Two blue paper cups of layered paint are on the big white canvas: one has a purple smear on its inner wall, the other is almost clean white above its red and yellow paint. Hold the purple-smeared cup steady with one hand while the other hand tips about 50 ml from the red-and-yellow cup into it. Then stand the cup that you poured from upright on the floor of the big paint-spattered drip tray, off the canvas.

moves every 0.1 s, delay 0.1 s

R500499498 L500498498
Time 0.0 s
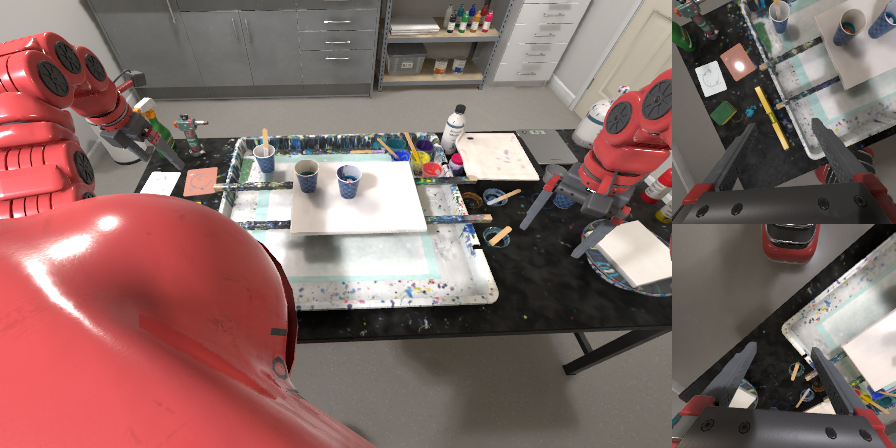C550 R599615338500600500427500568080e592553290 L407616391509596528595500470080e412566327

R497500501502502502500 L504498502502500499500
R493502506505506504500 L509498507505501498500
R488503511509511508500e509512493 L516499514508501497500
R484505516511516511500e512512489 L523498520511502496500e514525506
R482505519513520514500e513517486 L527497523513502495500e524536513
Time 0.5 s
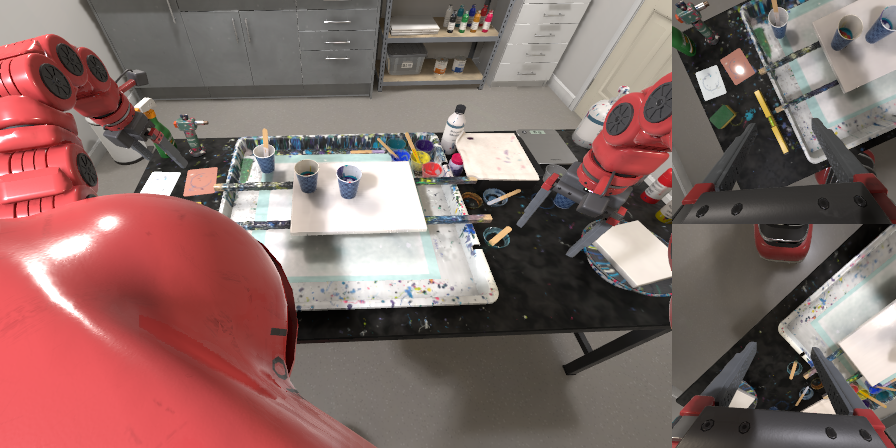C550 R598616339497600504430495571080e593555289 L410616393511594531595499470080e413567326

R479504521514525517500e513525486 L532497525514501494500e533542519
R477503523514528520500e511538488 L535498527514501492500e536541520
R476502523513531522500e507547489 L538498528514500491500e538535520
R475502523512535525500 L541498529514499491500e542532520
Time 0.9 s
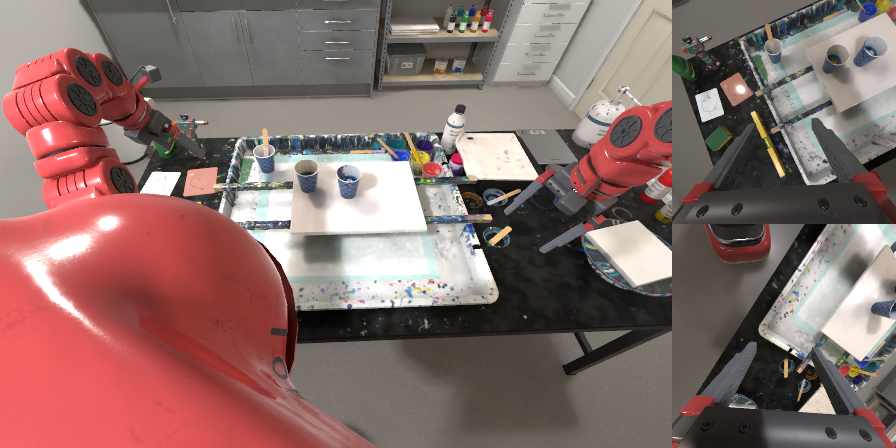C550 R592618346484597519451475583080e596561285 L418615401517588544595499468080e421578331

R475502523511538527500 L545497530514498491500e547529520
R476503521508540528500 L548499528512498491500e551528520
R478504520506541529500 L550502525510497491500e553526520
R479505517504541528500e470546494 L550507522508497492500e555526519
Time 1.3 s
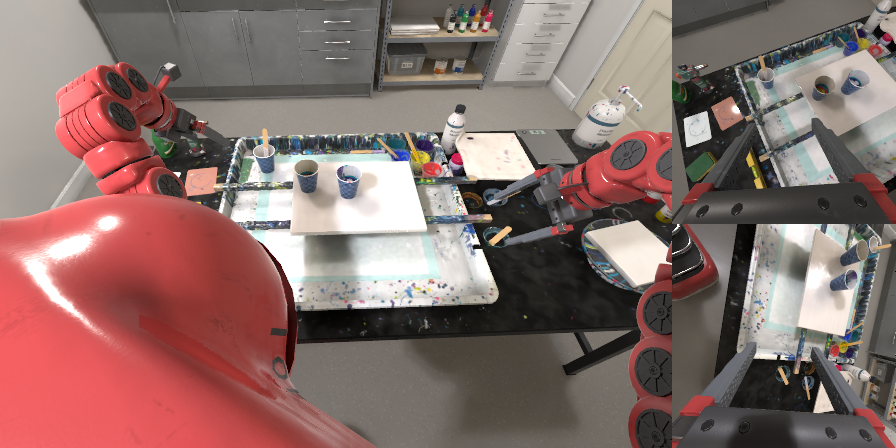C550 R584619353471587539493458590080e595577282 L431614411524579556595494468080e434587337

R479508515502540528500e455550503 L550512520506496494500e556527518
R479514512500539527500e443554511 L550518517504496496500e556529517
R480524508497538526500e438553512 L550525515502496498500e557530513
R479536503495536524500 L550534512501497500500
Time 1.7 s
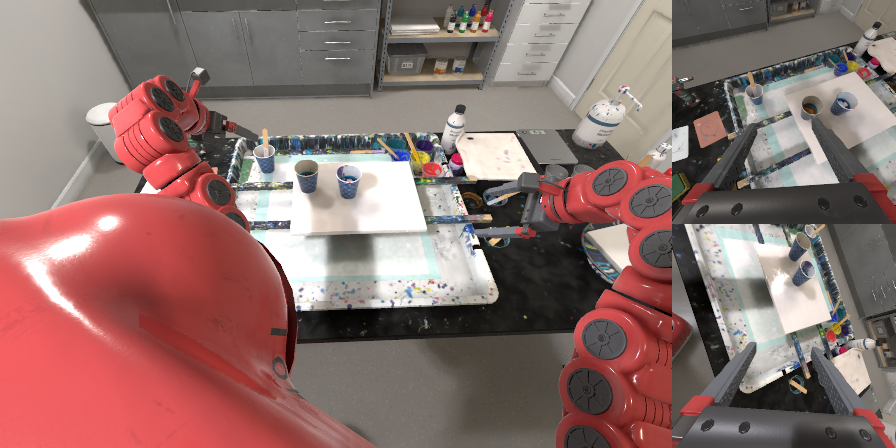C550 R578621359466576555543460581080e584592282 L447618418528572563595489470080e450596342

R478545500494535522500 L552543509501498502500
R477554497494533520500 L551553506500499504500
R476562495494530518500e455531494 L550561503500499506500e562538488
R476567494494526516500 L546566501500500508500
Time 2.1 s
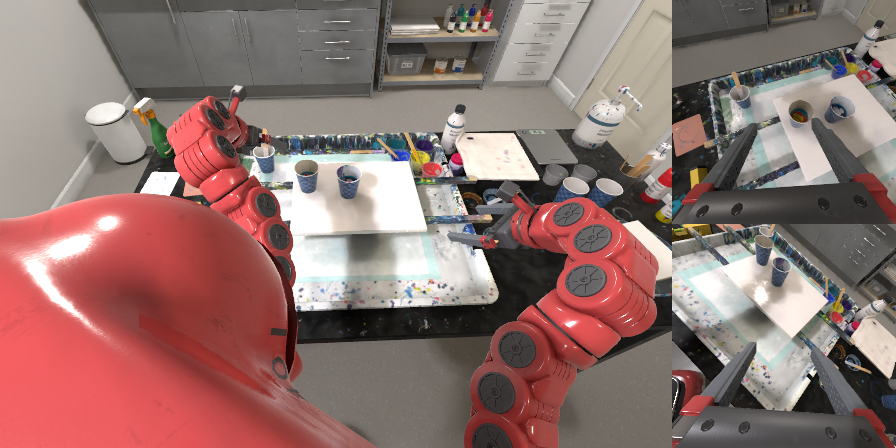C550 R571633360470571564578480559080e564606283 L462630422526572564596489473080e468606343

R476563493495522513500 L542564498500501509500
R480550493496517509500 L532553497500501508500
R485537494497512506500 L522539497501501506500
R492521496e495533495 L513522498
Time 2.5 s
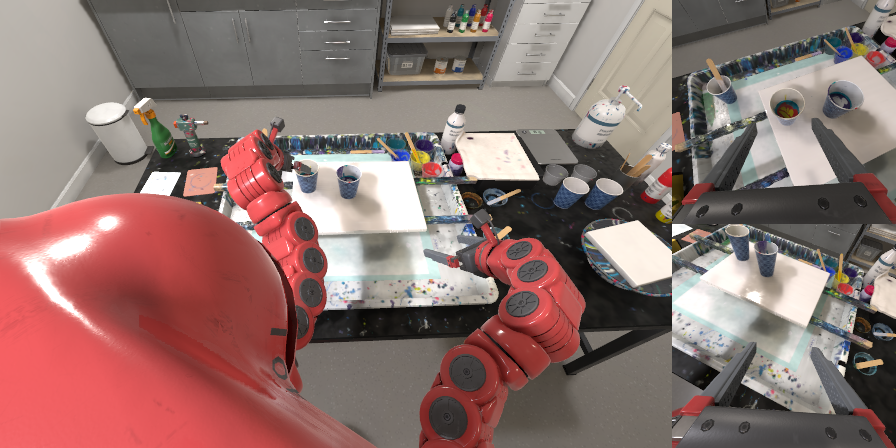C550 R564652359475570566592497538080e548615278 L475649422521574564596497472080e483617339

R495510497e502530498
Re505522500
hold
hold
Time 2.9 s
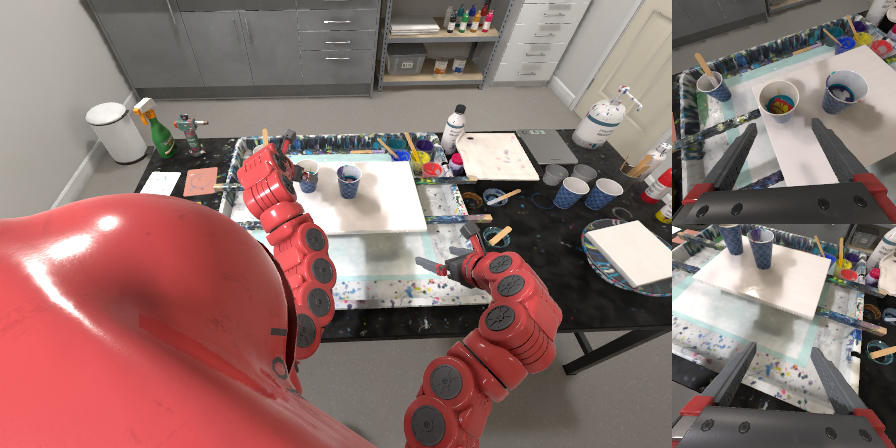C550 R562658358477571567595500533080e546623277 L478655422519574564596500472080e487620337

L500499498
R500498499
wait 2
R501497498 L500497498
L500497497
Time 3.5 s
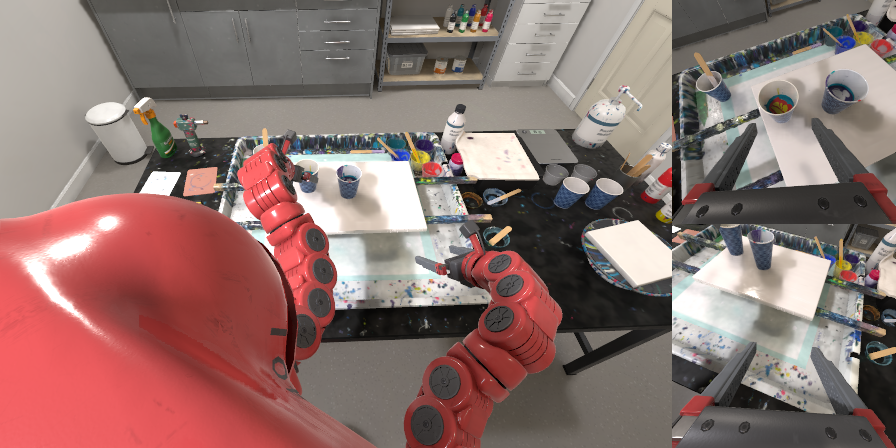C550 R562658358477571567594500533080e547623277 L478655422519574564596500472080e487620337

hold
R500498498
hold
hold
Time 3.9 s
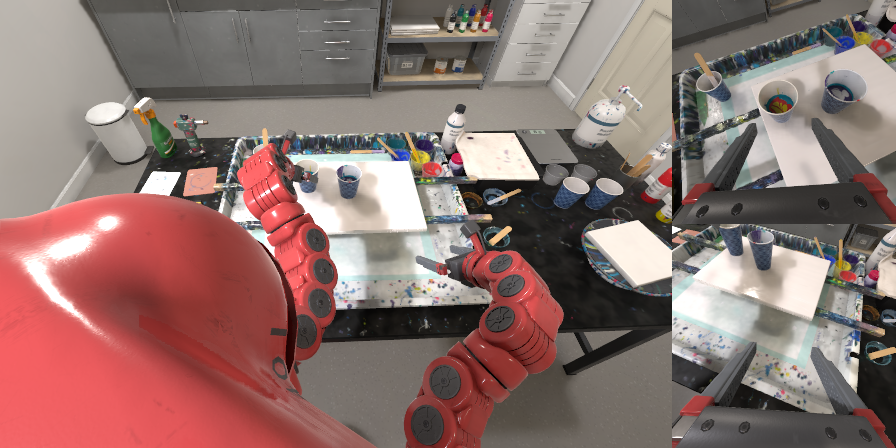C550 R562658358477571567594500533080e547623277 L478655422519574564596500472080e487620336

L501504504
L501510510
L502520520
L502527528500500500500
L504534533
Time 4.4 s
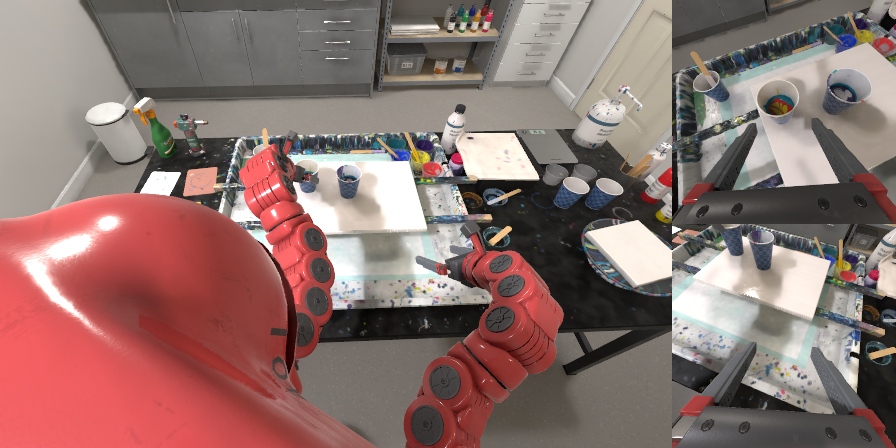C550 R562657358477571567594500533080e547623277 L479658425519574564596500472080e486621338

L505536534
L506534529
L505529523
L504521518
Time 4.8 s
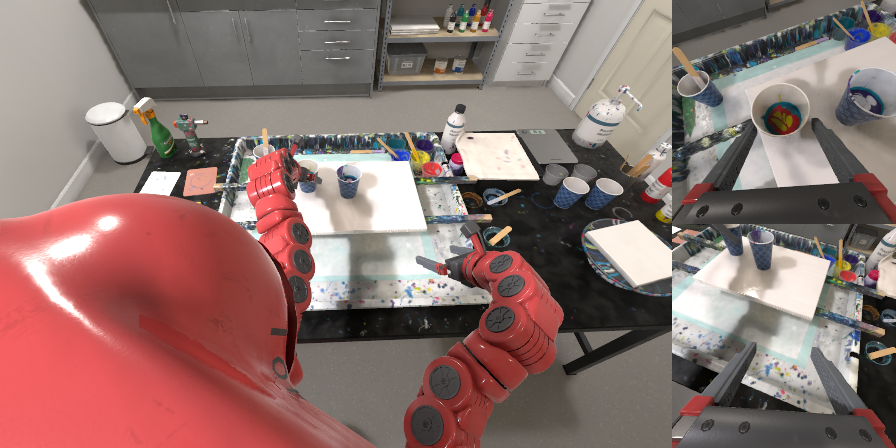C550 R562658358477571567594500533080e547623277 L481669435519575563596500471080e478624343

L502515513
L502510507
hold
hold
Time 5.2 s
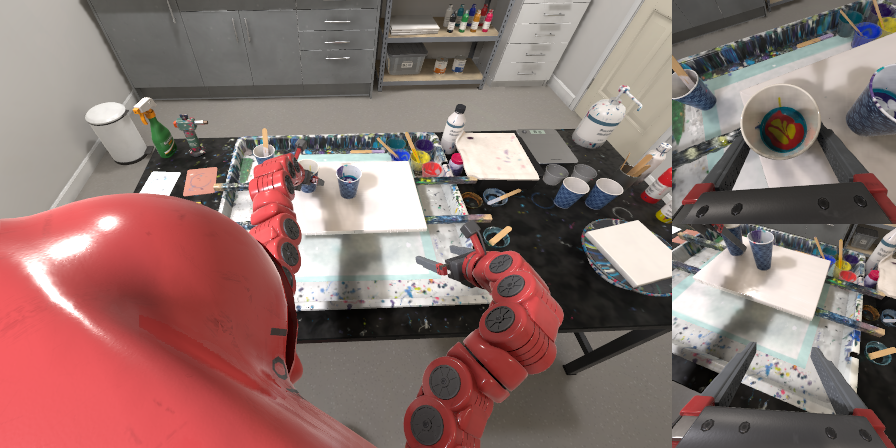C550 R562657358477571567594500533080e547623277 L482675440519575564596500472080e473625346

L500499499500500500497
L500498499
hold
L500498499501500500497
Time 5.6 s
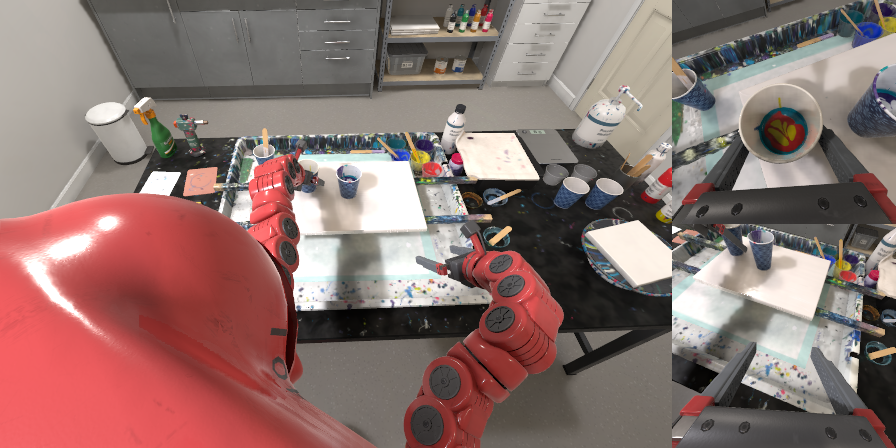C550 R562657358477571567594500533080e547623277 L482676440519575564596500472077e472625347

hold
L500498499500500500497
hold
L500498499500500500497
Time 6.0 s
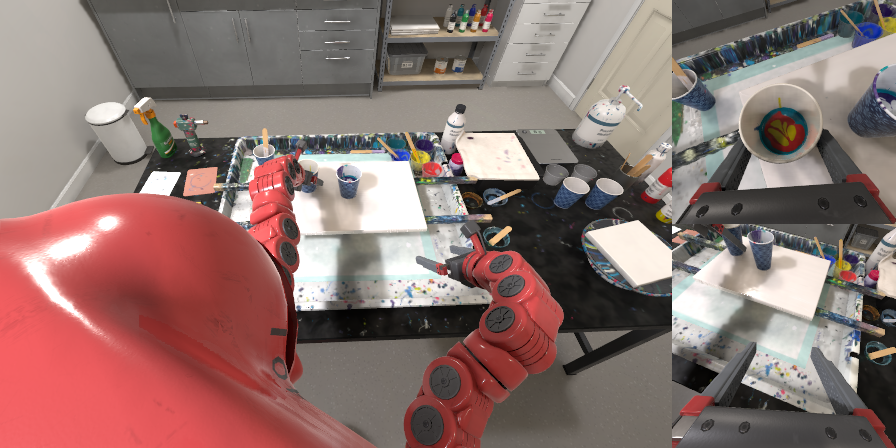C550 R562657358477571567594500533080e547623277 L482676441519574564596500472071e472625346

hold
L500498498500500500497
hold
L500498499500500500497
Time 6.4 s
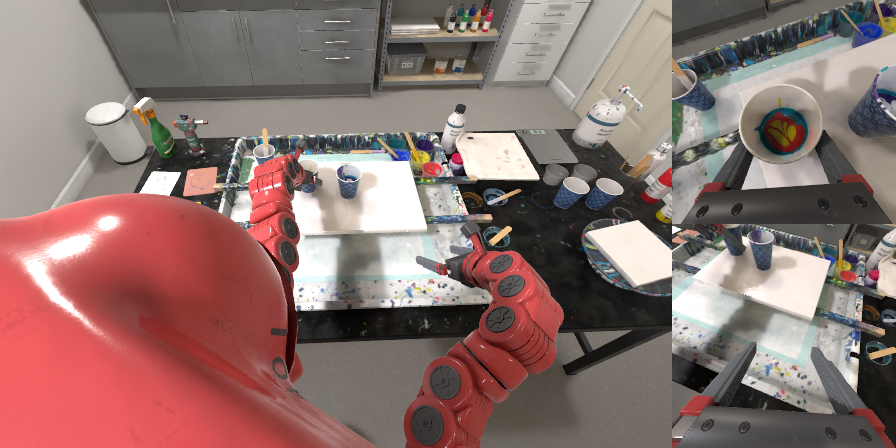C550 R562658358477571567594500533080e547623277 L482676441519575564596500472065e472625347

hold
hold
L500498499501500500497
hold
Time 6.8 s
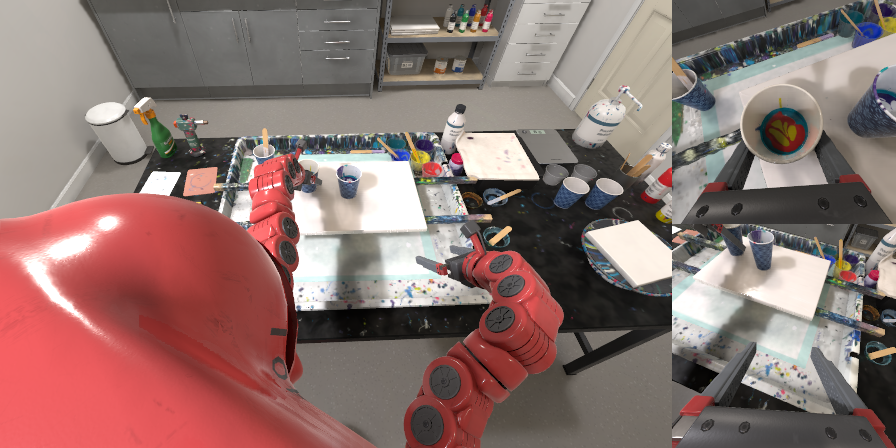C550 R562657358477571567594500533080e547623277 L482676441519575564596500472063e472624347

L500497499
L500491499
L500483499500500500497
L500477498500500500496
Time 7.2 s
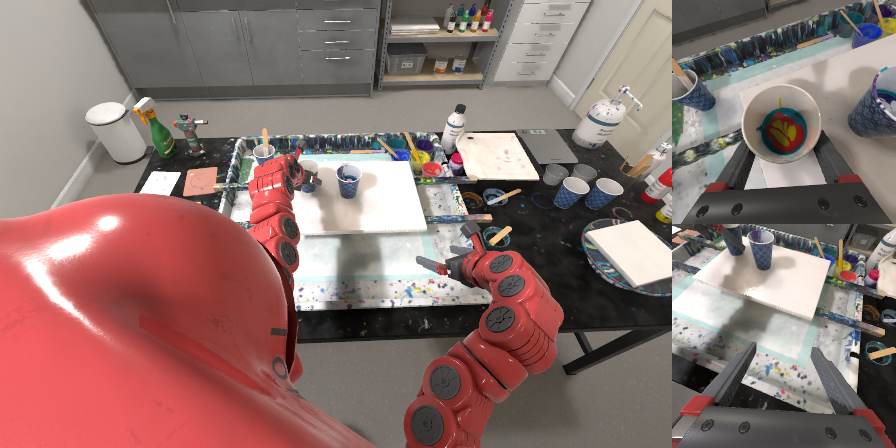C550 R562658358477571567594500533080e547623277 L482675441519574564596500472061e472625346

L501476498500500500508
L501482498
L500488499500500500508
L500494499
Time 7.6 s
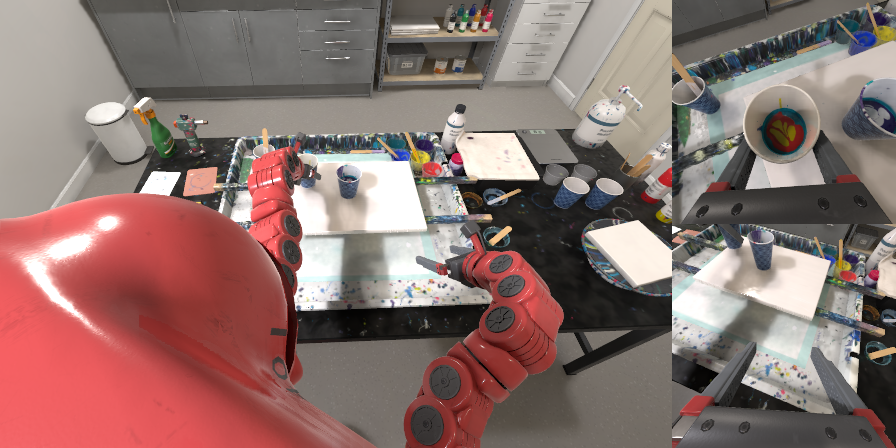C550 R562657358477571567594500533080e547623277 L482669441519574564596500472059e474622347

hold
hold
hold
hold
L503497494500501500500
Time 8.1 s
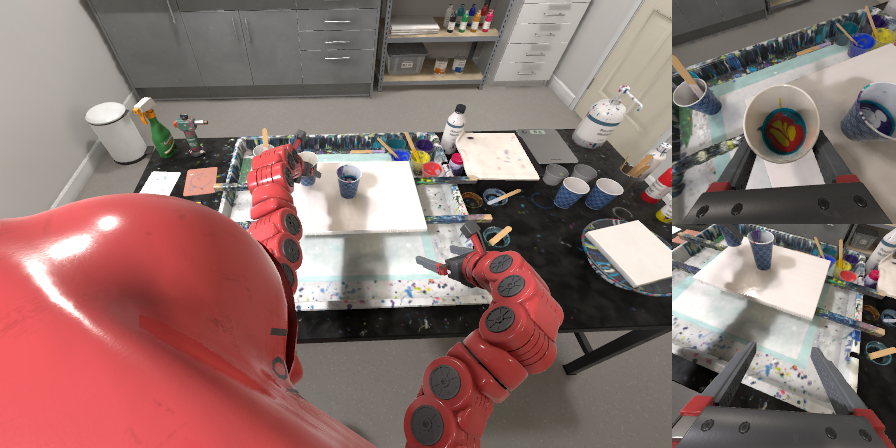C550 R562657358477571567594500533080e547623277 L482668441519575564596500472059e474622347

L507496488500503500500
L514495478500506500500
Re501499501 L519494470500509501500e525504481
Re501499500 L525493460501511501500e533505475
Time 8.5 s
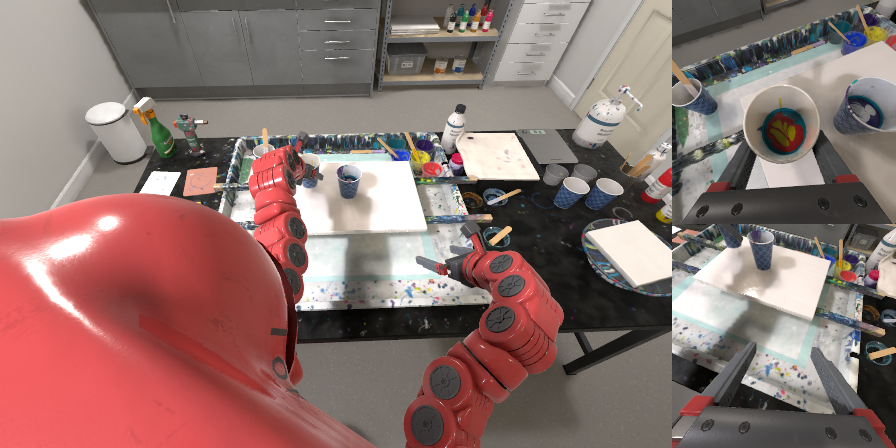C550 R562658358477571567594500533080e547623277 L484668437521574563595500468059e476623345

Re501499501 L532495451500513500500e538508472
L534495445500515500500e539510469
L537496441499516500500
L539498439499517500500
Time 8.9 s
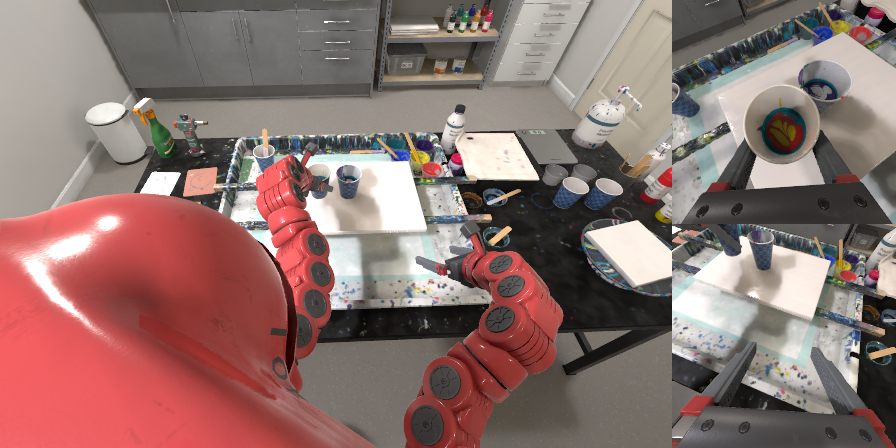C550 R562658358477571567594500533080e546623277 L493666423530574560590500456059e487625337

L539499439500517500500
L539503438500518500500
L539506438500518500500
L539510439499518501500e526506465
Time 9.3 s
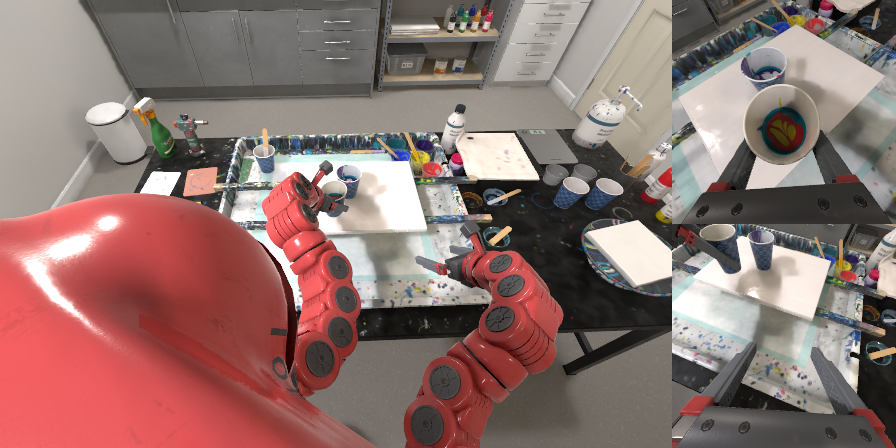C550 R562658358477571567594500533080e546623277 L505667405540574555581500441059e498627326

L539515439499518501500
L538518441499517500500
L537523442499516500500
L532532450500514500500
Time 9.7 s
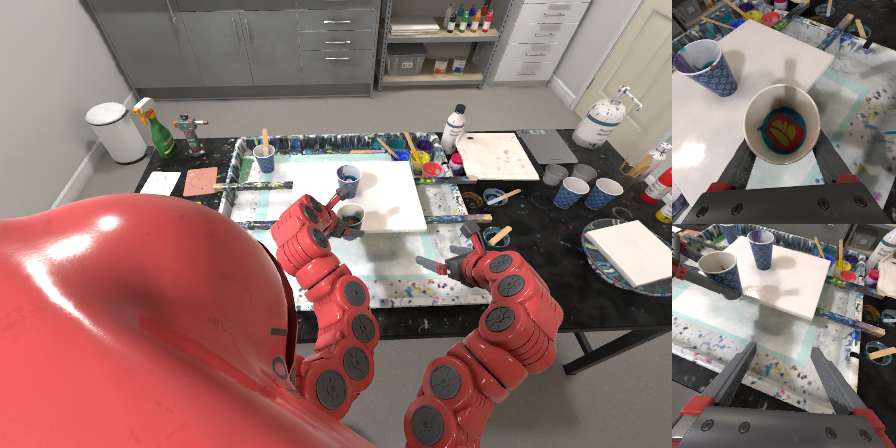C550 R562658358477571567594500533080e546623277 L516671387548574546569500427059e505630315

L526541459500512500500
L516547472500508500500
L509546484
L504540491
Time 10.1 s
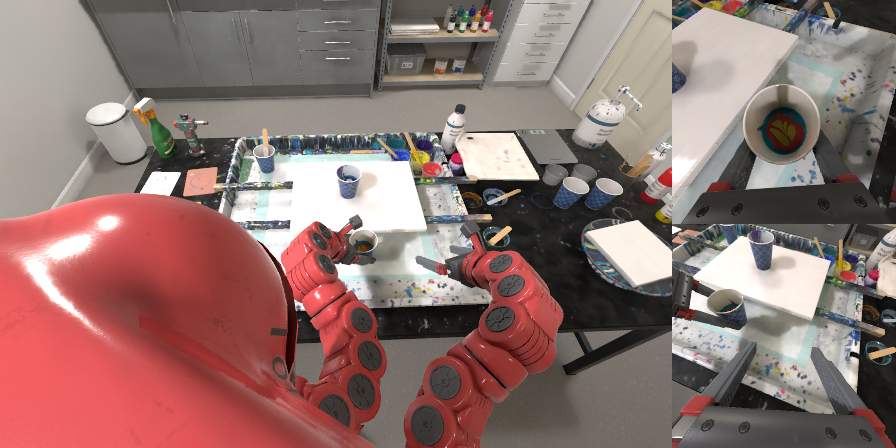C550 R562658358477571567594500533080e546623277 L524684376554574540560500420059e508636304

L501531496
L500522498
L500517498
hold
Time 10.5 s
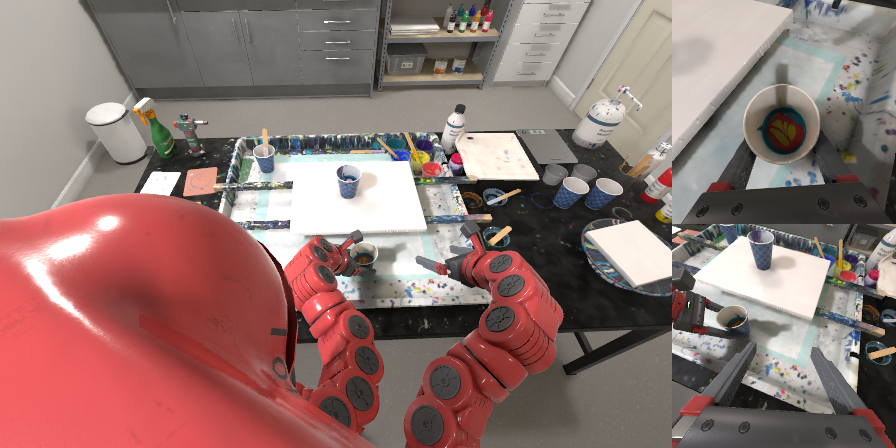C550 R562658358477571567594500533080e546623277 L525694374554574539559500419059e507641302

L500505499500500500521
L500501498
hold
hold
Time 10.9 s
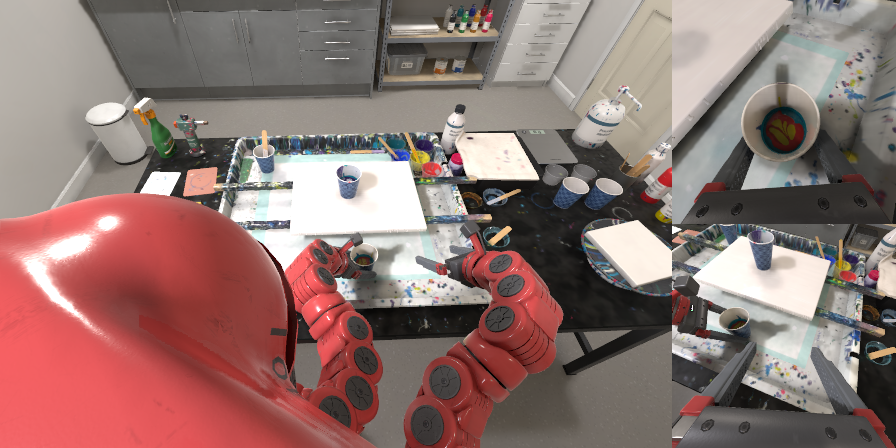C550 R562658358477571567594500533080e546623277 L525696374554574539559500419073e507642302

L500499499
hold
L499498499
L495491496502500498500
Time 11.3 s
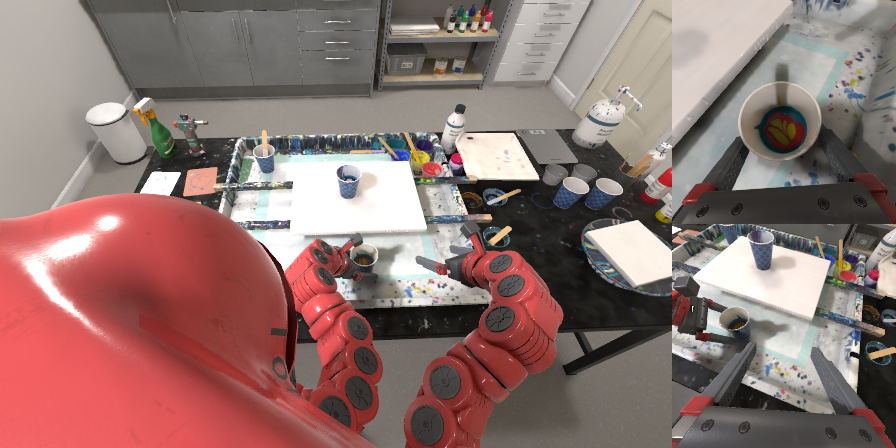C550 R562658358477571567594500533080e546623277 L525696374554575539559500419080e507642302

L490482492504500495500
L484469488508500490500
L481456487511500486500e487497489
L487444490513500483500e485498490
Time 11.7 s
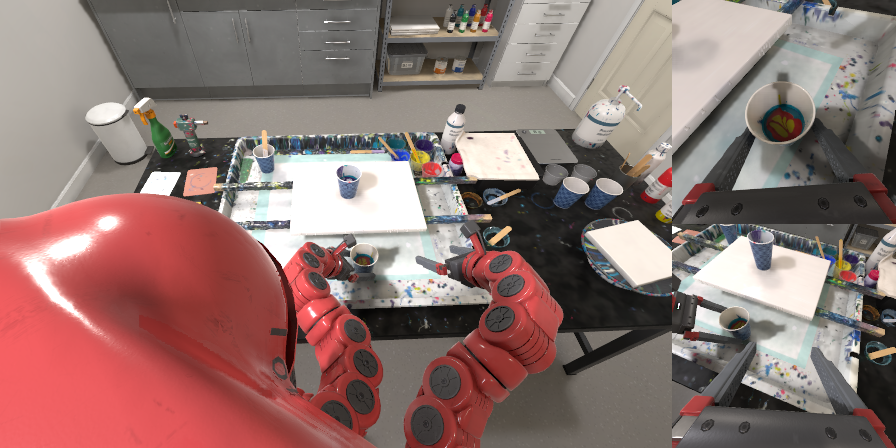C550 R562658358477571567594500533080e546623277 L522691372558569542559500419080e506642300

L494436496513500482500e486498493
L507433505e492494501
L514433517504499494500e499487512
L513442533499496500500
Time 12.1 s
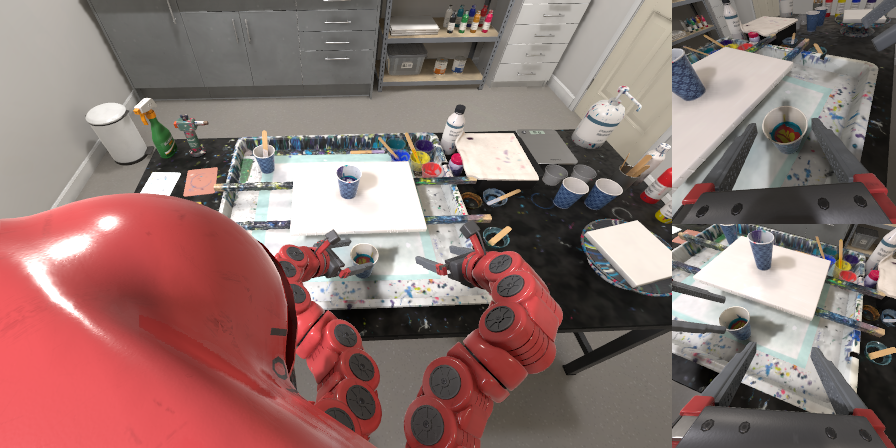C550 R562658358477571567594500533080e547623277 L520673371568554550559500419080e502641297

R499500499 L504455549496490504500
R491504500 L491470562494485506500e507474546
R481510500500499500500 L481484568493481506500e504477547
R466519501 L473493571493479506500e499480547
